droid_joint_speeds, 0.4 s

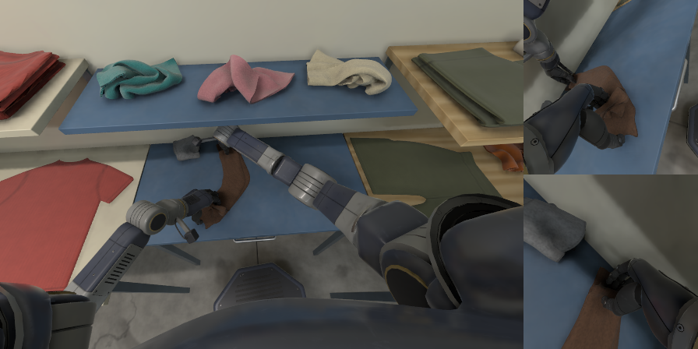R joints -12 51 -42 41 8 -55 41, 645 48 819, 0 0 -100, 99 11 0, 24, tips 15 30 124, 21 71 125, 4 69 125, -13 65 122, -28 67 109. L joints 92 39 -120 112 42 -51 -14, 373 129 820, 3 -3 -100, -70 72 -4, 66, tips 15 -6 124, 21 -87 125, 4 -87 125, -12 -88 122, -28 -90 109. Torso joints 616. Base. Head -10 58. Camera 101 -10 1463, 52 -9 -85, -17 -99 0

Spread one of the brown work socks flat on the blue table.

[0.01, -0.01, 0.00, 0.02, 0.00, 0.00, -0.01, 0.74, 0.000, 0.000, 0.000, 0.000, 0.000, 0.000, 0.000, 0.000, 0.000, 0.000, 0.000, 0.000, 0.000, 0.000, 0.000, 0.00, 0.00, 0.00, 0.00, 0.00, 0.00, 0.00, 0.31, 0.000, 0.000, 0.000, 0.000, 0.000, 0.000, 0.000, 0.000, 0.000, 0.000, 0.000, 0.000, 0.000, 0.000, 0.000, 0.000, 0.000, 0.000, 0.000, 0.00, 0.00]
